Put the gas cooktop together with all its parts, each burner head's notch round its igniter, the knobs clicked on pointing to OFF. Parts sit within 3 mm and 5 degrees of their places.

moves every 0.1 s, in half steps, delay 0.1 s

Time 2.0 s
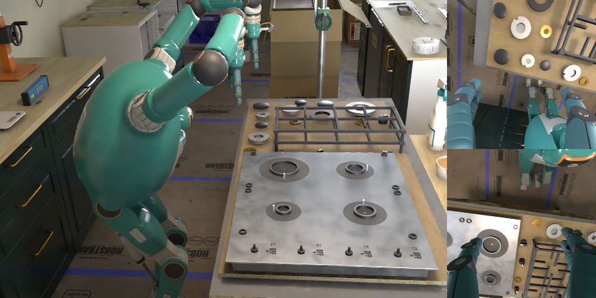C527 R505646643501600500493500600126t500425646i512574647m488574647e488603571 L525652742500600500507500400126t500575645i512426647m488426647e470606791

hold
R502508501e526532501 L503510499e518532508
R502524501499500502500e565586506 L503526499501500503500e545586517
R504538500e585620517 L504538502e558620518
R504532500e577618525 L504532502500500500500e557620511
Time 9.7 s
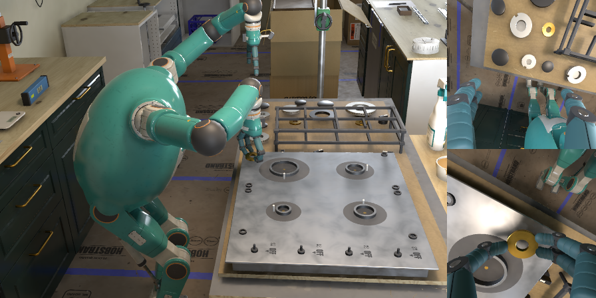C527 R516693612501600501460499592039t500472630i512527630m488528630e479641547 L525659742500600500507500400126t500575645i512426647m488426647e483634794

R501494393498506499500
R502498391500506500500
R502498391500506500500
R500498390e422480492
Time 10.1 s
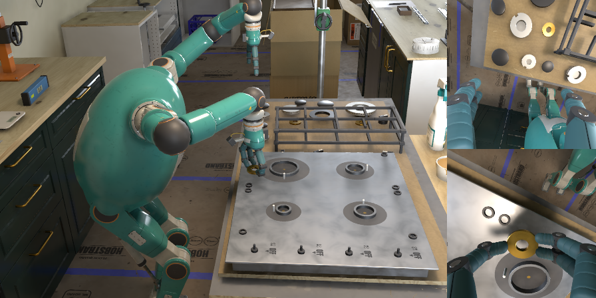C527 R516693588501600501464499593039t500472630i512527630m488528630e457635541 L525659742500600500507500400126t500575645i512426647m488426647e483634794

R501498393498504499500
R501500393498506499500
R501500393500506500500
R500498390500506500500
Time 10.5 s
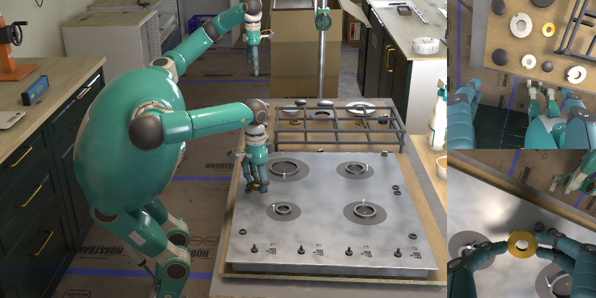C527 R517693565501600501468499595039t500472630i512527630m488528630e445632541 L525659742500600500507500400126t500575645i512426647m488426647e483634794

R502498391
R501500393497504501500
R501498393498506499500
R500498392498506499500
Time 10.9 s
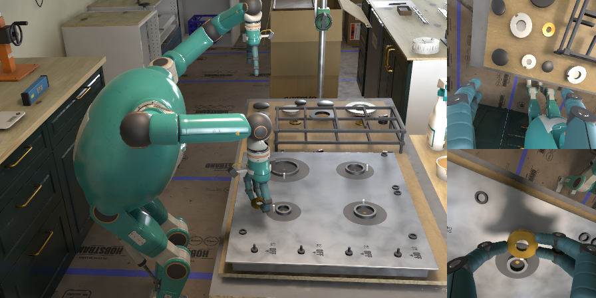C527 R517692541501600501471499596039t500472630i512527630m488528630e442630542 L525659742500600500507500400126t500575645i512426647m488426647e483634794

R500498390498506499500
R502500395
R503500404498504499500
R500500419498504499500
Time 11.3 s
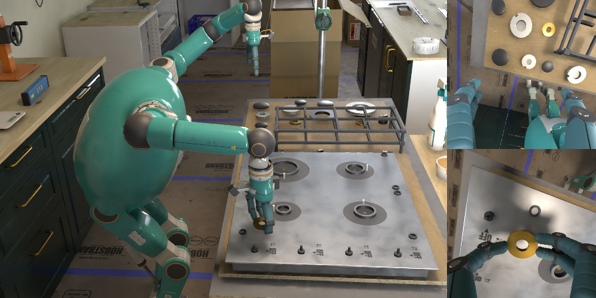C527 R517692518501600501475499597039t500472630i512527630m488528630e446632541 L525659742500600500507500400126t500575645i512426647m488426647e483634794

R499500440497504501500
R500500462
R502500481
hold
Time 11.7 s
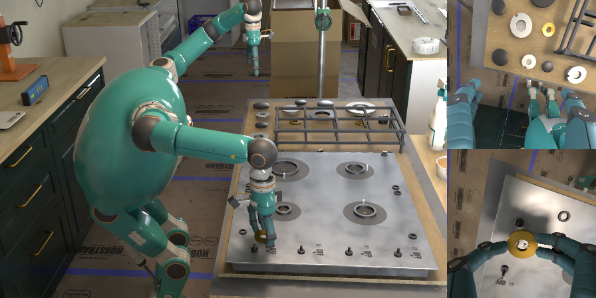C527 R517692508501600500476500597039t500472630i512527630m488528630e449633541 L525659742500600500507500400126t500575645i512426647m488426647e483634794

hold
hold
R486500498496500498500e480500500
R471504495493500497500
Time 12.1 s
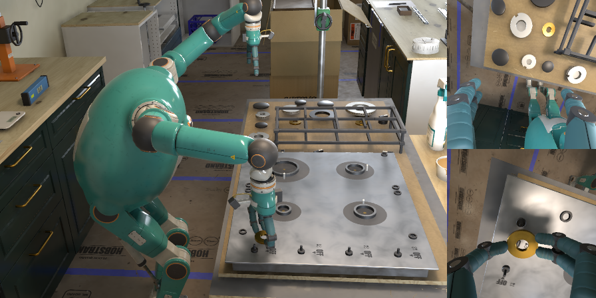C527 R516692508501600499476501597039t500472630i512527630m488528630e448633541 L525659742500600500507500400126t500575645i512426647m488426647e484634794

R468510494493500497500
R472518494494500499500
R486526496
R496528498
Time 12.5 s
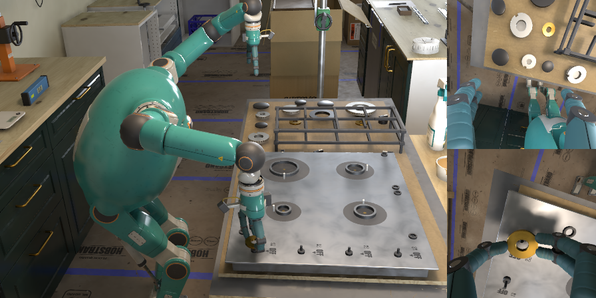C527 R511696507502600494477506597039t500472630i512527630m488528630e442632541 L525659742500600500507500400126t500575645i512426647m488426647e484634794

R500524500
R500518500
R499510502
hold
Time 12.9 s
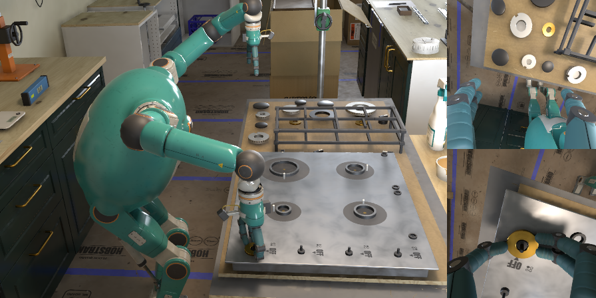C527 R511700507502600495476506597039t500471630i512527630m488528630e442632541 L525659742500600500507500400126t500575645i512426647m488426647e484634794

R500500500
hold
Rt500508496i500495498m500495499
Rt500503499i500498500m500498500
R500498500t500499500i500501500m500501500
Rt500497500i500502500m500502500
R500494500t500496500i500504500m500504501
R500478500t500496500m500504502
R504464506500502500500i500503501m500502501
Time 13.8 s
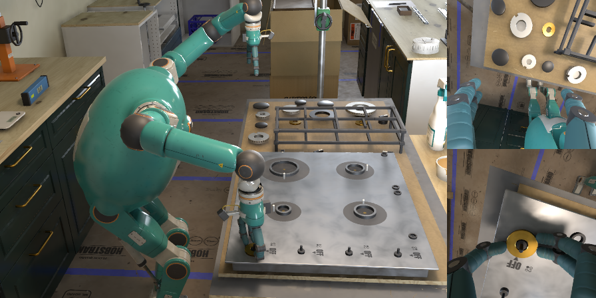C527 R511699507502600495476506597045t500468630i512530630m488531631e442632541 L525659742500600500507500400126t500575645i512426647m488426647e484634794

R511462538501512498500
R521468574501524498500
R529480595501532498500
R532490606503536499500
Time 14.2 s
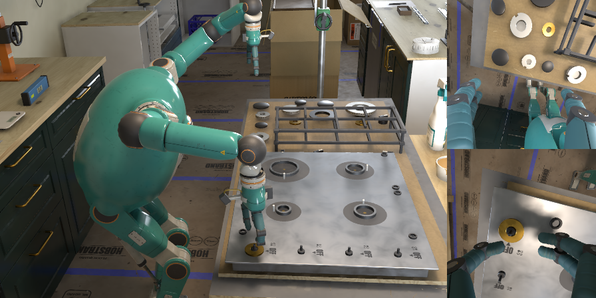C527 R514691518503600494489506599048t500467630i512532631m488532632e441630542 L525659742500600500507500400126t500575645i512426647m488426647e484634794

R533492608503536499500 L500500500
R532490607503536499500
R532490607503536499500
R533490610503536499500
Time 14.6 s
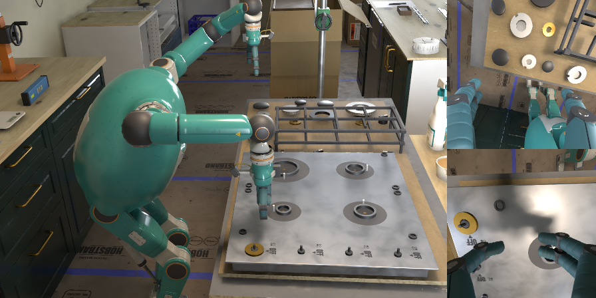C527 R521689541503600495515505599048t500467630i512532631m488532632e446631542 L525659742500600500507500400126t500575645i512426647m488426647e484634794

R533490608503536499500
R533490608503536499500
R532490607503536499500
R532492607503536499500
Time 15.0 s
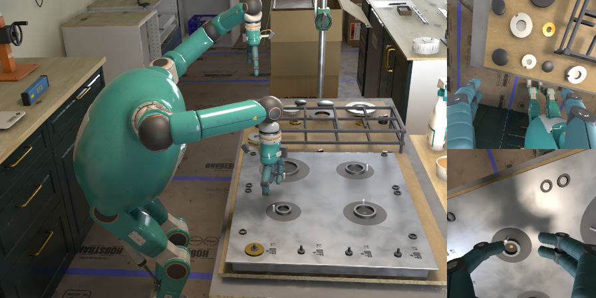C527 R528687565502600495541503591048t500467630i512532631m488532632e459636541 L525659742500600500507500400126t500575645i512426647m488426647e484634794

R533494608503536499500e584526515
R533494608503536499500
R533492608503536499500
R532496607503536499500
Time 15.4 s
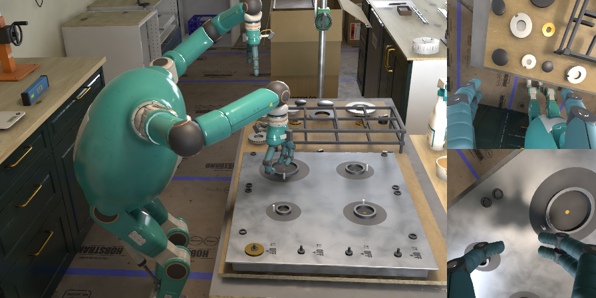C527 R535685589502600497564502577048t500467630i512532631m488532632e479641547 L525659742500600500507500400126t500575645i512426647m488426647e483634794

R533496608503536499500
R533496608503536499500
R533498608501536498500
R533498608501536498500e577504571
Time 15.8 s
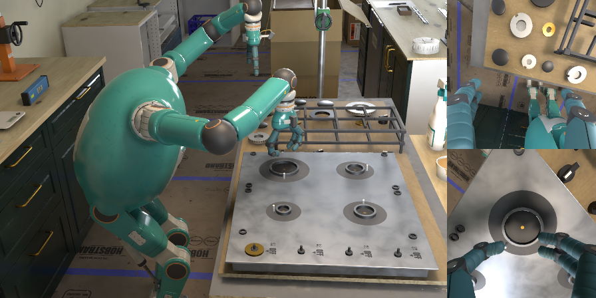C527 R542684613501600498582500557048t500467630i512532631m488532632e499646560 L525659742500600500507500400126t500575645i512426647m488426647e483634794

R532498607503536499500e569498579
R532498607503536499500e564498585
R531500609503536499500e558500589
R533500610503536499500e549486593
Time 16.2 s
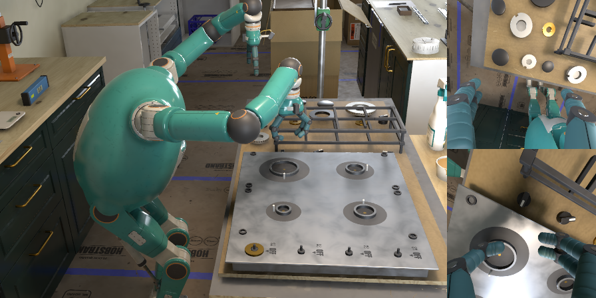C527 R549684637501600498594500533048t500467630i512532631m488532632e513645578 L525659742500600500507500400126t500575645i512426647m488426647e483634794

R533502608501536498500e539476596
R532502606501536498500e531484594
R531502605503534499500e527492599
R530504598503532499500
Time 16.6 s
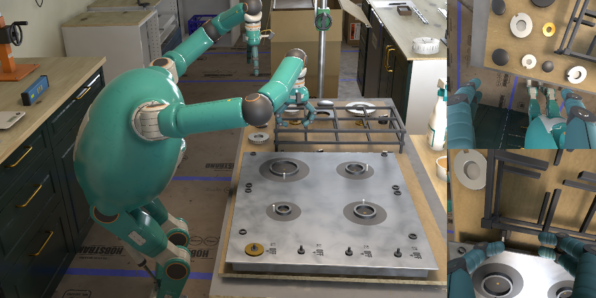C527 R556684661501600499600499506048t500467630i512532631m488532632e521642600 L525659742500600500507500400126t500575645i512426647m488426647e483634794

R524504577501524498500
R514502551501516498500
R507500523501508498500
hold
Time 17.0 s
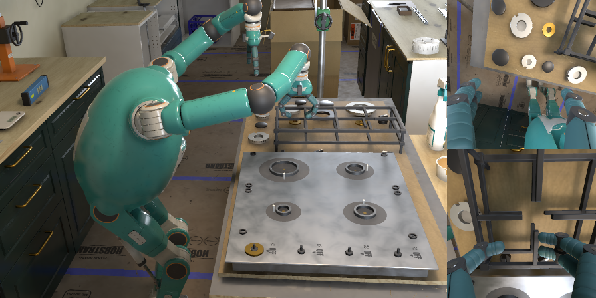C527 R561685675501600500599499490048t500467630i512532631m488532632e522642613 L525659742500600500507500400126t500575645i512426647m488426647e483634794

hold
hold
R500500500 B500500501
B502499509
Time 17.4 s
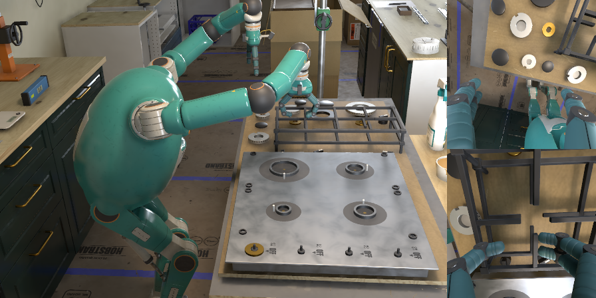C527 R561685676501600500599499490048t500467630i512532631m488532632e522642613 L525659742500600500507500400126t500575645i512426647m488426647e483634794

B506498525
B510498542
B514497555
B516496563
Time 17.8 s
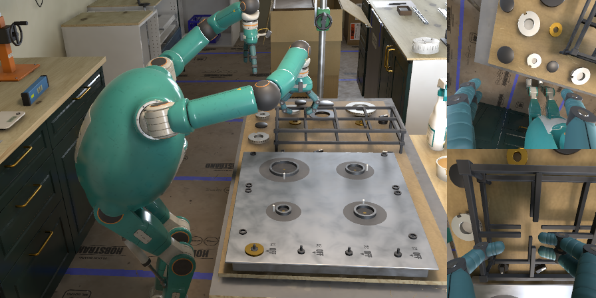C527 R563685688501600500600499499048t500467630i512532631m488532632e533642625 L521659750500600500516500401126t500575645i512426647m488426647e473634800

B516496566
B515496563
B513497554
B509498540
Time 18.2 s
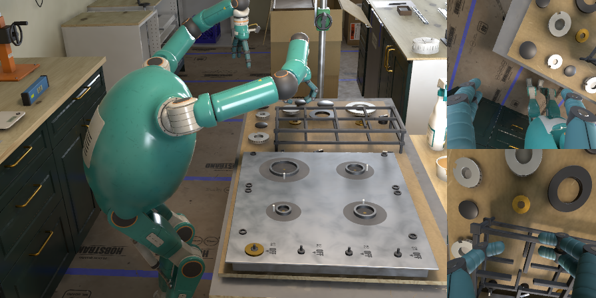C527 R565685715501600500598499518048t500467630i512532631m488532632e547642646 L512659768500600500535500406126t500575645i512426647m488426647e455634807

B505499524
hold
hold
hold
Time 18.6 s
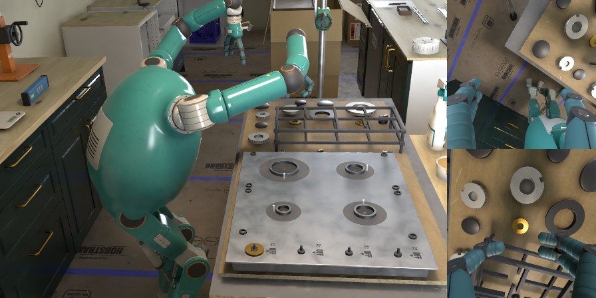C527 R564685724501600500597499524048t500467630i512532631m488532632e549642651 L508659774500600500540500409126t500575645i512426647m488426647e451634809

hold
hold
R500518500
R499538497
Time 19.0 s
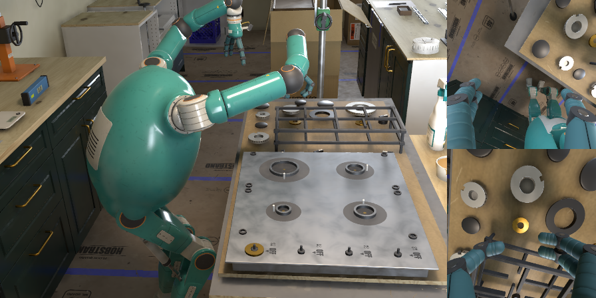C527 R564685723501600500597499524048t500467630i512532631m488532632e549643651 L508659773500600500540500408126t500575645i512426647m488426647e451634809

R498556495
R500566496
R500572496502502501500
R497570496
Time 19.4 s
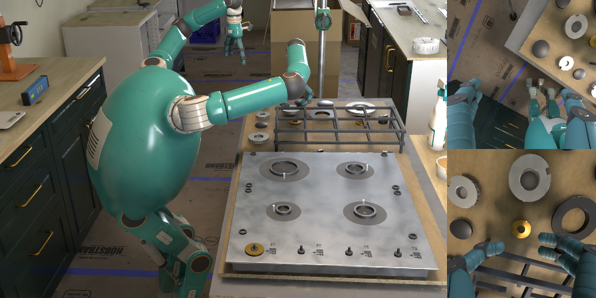C527 R564698722501600500597499524048t500467630i512532631m488532632e551650649 L508659773500600500540500408126t500575645i512426647m488426647e451634809

R499562497
R499552497499500502500e502522496
R498536499e501512498
R500522500
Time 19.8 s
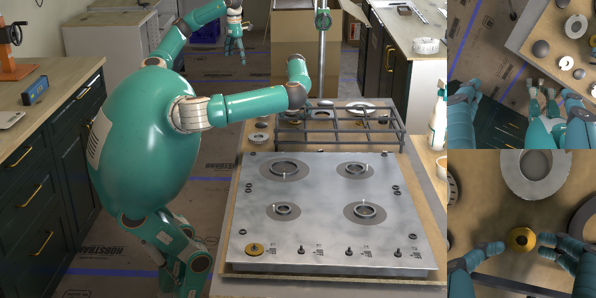C527 R564710722500600500597500523048t500467630i512532631m488532632e552655648 L508659773500600500540500408126t500575645i512426647m488426647e451634809

R500512500
Rm500501501
Ri500502501
hold
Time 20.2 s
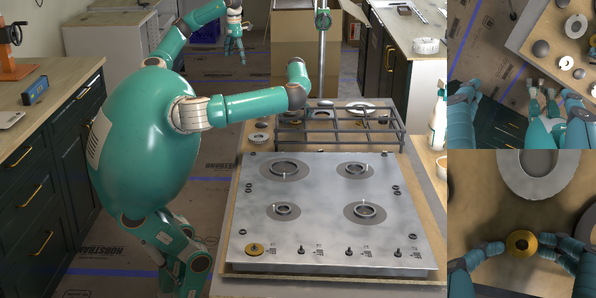C527 R564712722501600501597499523048t500467630i512532630m488532630e552656648 L508659773500600500540500408126t500575645i512426647m488426647e451634809

Rt500504500i500496500m500496500
Rt500505500i500495500m500495500
Rt500504500
Rt500503500i500495500m500495500
Rt500501500i500500501m500500501
Rt500505499i500498500m500497500
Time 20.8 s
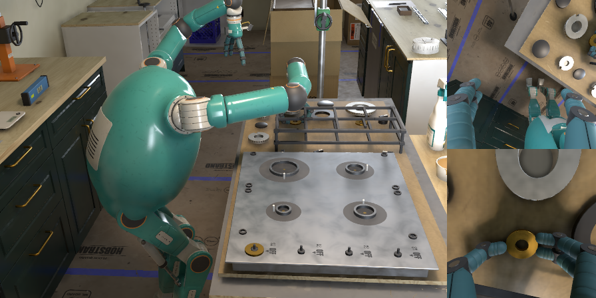C527 R564712722501600501597499523040t500471629i512528630m488528630e552656648 L508659773500600500540500408126t500575645i512426647m488426647e451634809

Rt500509497i500495498m500495498
Rt500511496i500493497m500492497
Rm500492498
R499504497i500492498
R499500497
R500498500
R500496500
R500492500
R500486500
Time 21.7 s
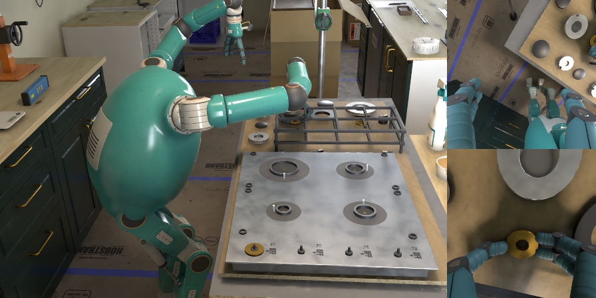C527 R564711722500600500597500523039t500471629i512527630m488528630e552656648 L508659773500600500540500408126t500575645i512426647m488426647e451634809

R500472500
R500456500
R502434501
R501420498
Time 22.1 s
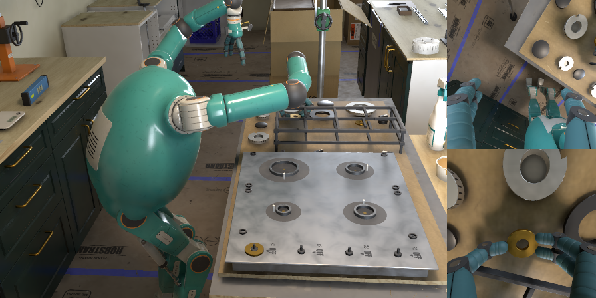C527 R564702722500600500597500523039t500471629i512527630m488528630e551651648 L508659773500600500540500408126t500575645i512426647m488426647e451634809

R502416492
R506422478500498500500e496454485
R512448446500494500500
R516476413500490500500
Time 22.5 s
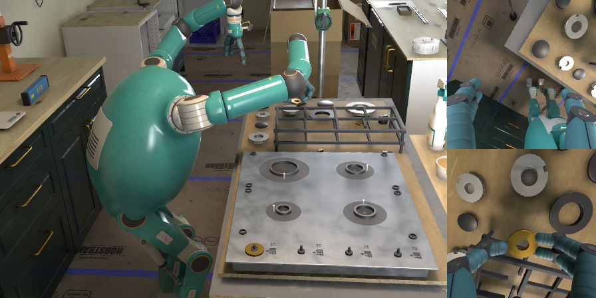C527 R565686716501600501597499525039t500471629i512527630m488528630e551643643 L508658774500600500540500408126t500575645i512426647m488426647e451633809

R520498395500488500500
R519498392500488500500
R516500395499488502500
R513500396499488502500
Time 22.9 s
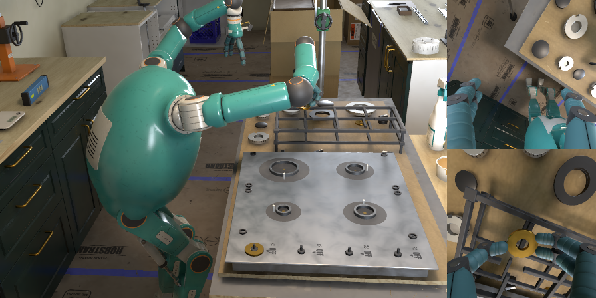C527 R569685693500600501594499534039t500471629i512527630m488528630e552644621 L508659773500600500540500408126t500575645i512426647m488426647e451633809

R513500396500488500500e483494404
R512500393500488500500
R510498392499488502500
R508498393497488501500
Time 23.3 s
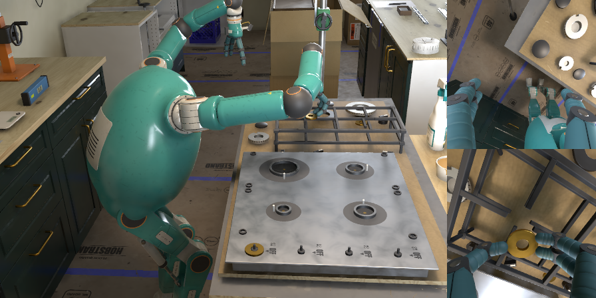C527 R572685670500600501591499542039t500471629i512527630m488528630e547643600 L508659773500600500540500408126t500575645i512426647m488426647e451634809

R505500394497488501500
R505500394500488500500
R503498393500488500500
R501498393500488500500
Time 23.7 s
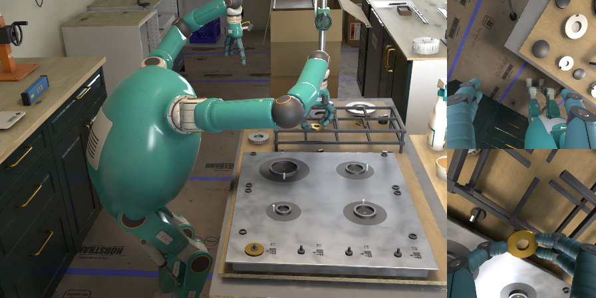C527 R573685646501600501586499551039t500471629i512527630m488528630e537642582 L508659773500600500540500408126t500575645i512426647m488426647e451634809

R499498394500488500500
R498500395499490502500
R496500395499490502500
R496500395500488500500
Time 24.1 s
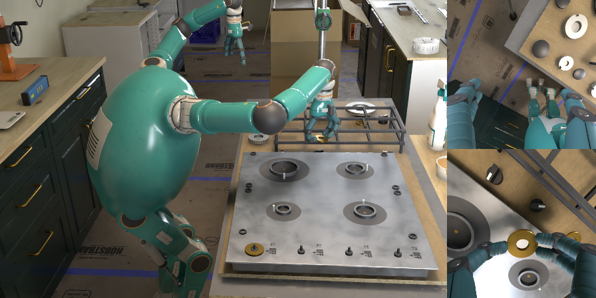C527 R572685623500600501582499558039t500471629i512527630m488528630e522638568 L508659773500600500540500408126t500575645i512426647m488426647e451634809

R493502393498488499500
R490502394498488499500
R488500393500488500500e433484469
R487500395500488500500e438486476
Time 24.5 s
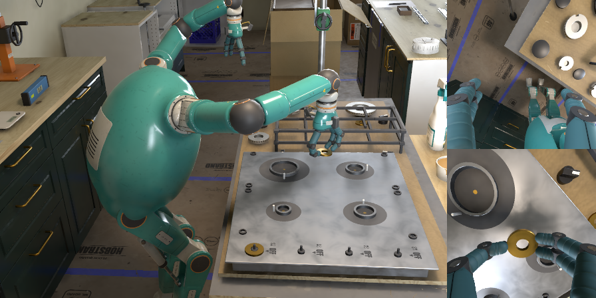C527 R570686599500600501576499565039t500471629i512527630m488528630e507633560 L508659773500600500540500408126t500575645i512426647m488426647e451634809

R487502395500488500500e443488480
R484504393497488501500
R482504397500486500500
R480504396500486500500
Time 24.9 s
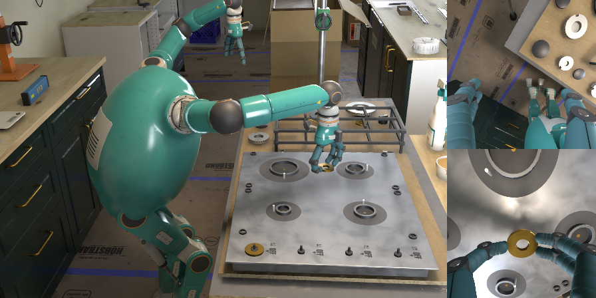C527 R567687576500600501570499572039t500471629i512527630m488528630e495631556 L508659773500600500540500408126t500575645i512426647m488426647e451634809

R478504395498488499500
R476504396498488499500
R475504398500488500500
R475504398500488500500
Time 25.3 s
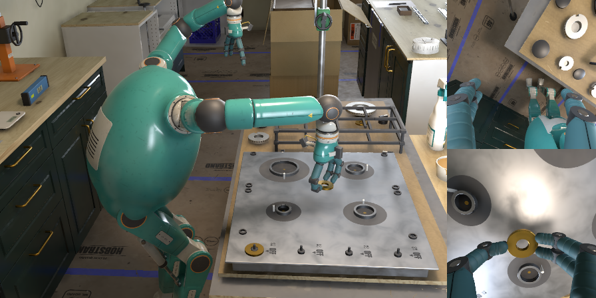C527 R562688553500600501563499578039t500471629i512527630m488528630e487629555 L508659773500600500540500408126t500575645i512426647m488426647e451634809

R473506397498488499500
R470506398498488499500
R468506399497488501500
R468506399499488502500e503516495
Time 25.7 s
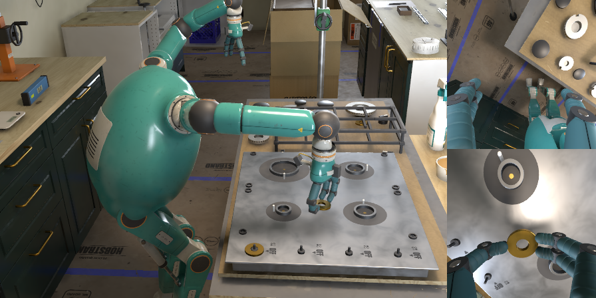C527 R555689531500600501556499583039t500471629i512527630m488528630e484630554 L508659773500600500540500408126t500575645i512426647m488426647e451634809

R467506401500488500500
R466506403498488499500
R466506411498488499500
R471506425498490499500
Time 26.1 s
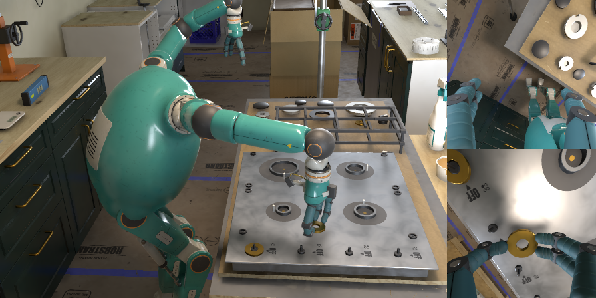C527 R548691510500600501548499588039t500471629i512527630m488528630e487633553 L508659773500600500540500408126t500575645i512426647m488426647e451634809

R479504446497494501500
R487502465499496502500
R494500484
R498500495
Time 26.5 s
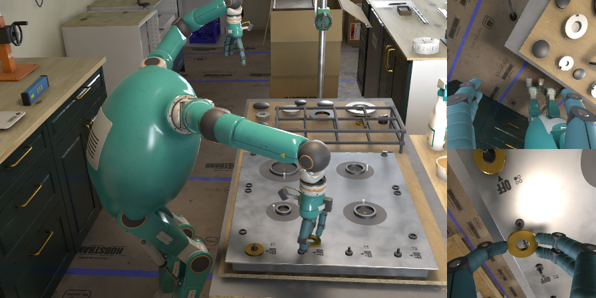C527 R545692501500600501545499589039t500471629i512527630m488528630e491636553 L508659773500600500540500408126t500575645i512426647m488426647e451634809

R500500500498500499500
hold
hold
R487504505504500495500
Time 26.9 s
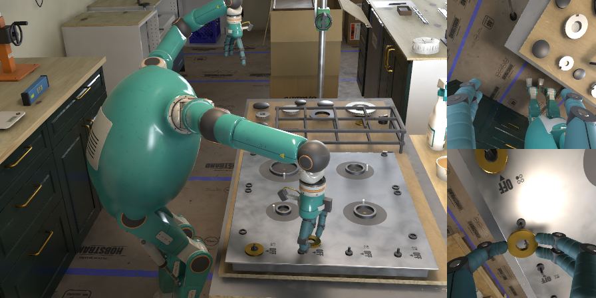C527 R545692501500600500545499589039t500471629i512527630m488528630e491635553 L508659773500600500540500408126t500575645i512426647m488426647e451634809

R473510510508500493500
R471516511506500492500
R479522508506500492500
R489526504
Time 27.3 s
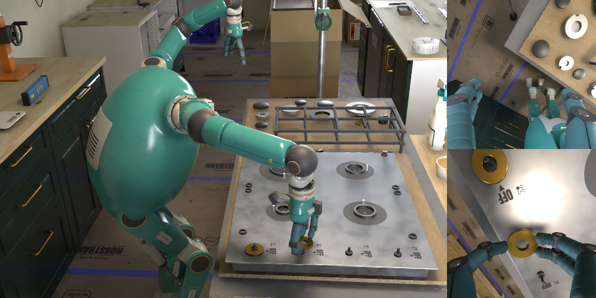C527 R539695503506600505545493589039t500471629i512527630m488528630e481636551 L508659773500600500540500408126t500575645i512426647m488426647e451634809

R497528501
R502524501
R499518502
R499510502
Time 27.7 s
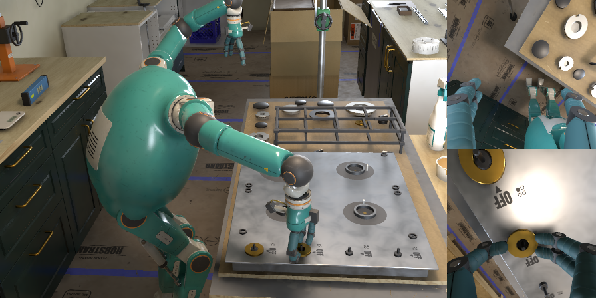C527 R539700504507600506544492589039t500472629i512528630m488528630e481637551 L508659773500600500540500408126t500575645i512426647m488426647e451634809

R500502500
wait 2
Rt500505499i500496499m500496499
Rt500500501i500499500m500499500
R500498500t500498500i500502500m500502500
R500494500t500497500i500503500m500503500
